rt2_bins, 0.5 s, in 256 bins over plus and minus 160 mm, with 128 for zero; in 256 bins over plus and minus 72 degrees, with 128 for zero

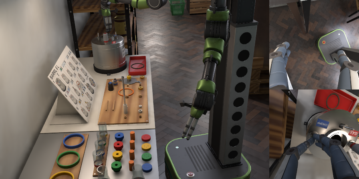R 502 -568 244, -2 12 -99, -19 98 12, 0, tips 0 -7 146, 12 5 147, -12 10 147. L 240 339 12, 21 -27 -94, -52 -84 12, 126, tips 0 75 145, 12 -74 147, -12 -74 147. Base. Camera 670 1498 868, -14 -87 -47, -98 19 -6

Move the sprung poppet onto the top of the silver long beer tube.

0 128 128 152 128 128 128 255 128 128 128 128 128 128 128 128 128 128 128 128 128 128 128 0 128 128 128 128 128 128 128 128 128 128 128 128
